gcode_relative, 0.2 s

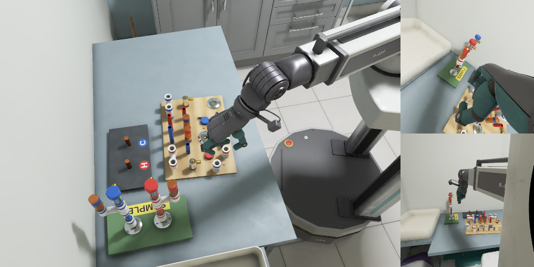R 540 405 1066, -7 11 -99, 93 37 -3, 27, tips 16 16 107, 16 80 107, 6 36 87, -9 31 78, -19 32 70. Base. Camera 535 835 1803, 9 -54 -84, -99 -13 -2

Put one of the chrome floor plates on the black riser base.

G91 G1 X18.3 Y-35.3 Z-21.4 A0.7 B0.3 C2.2 S27.1
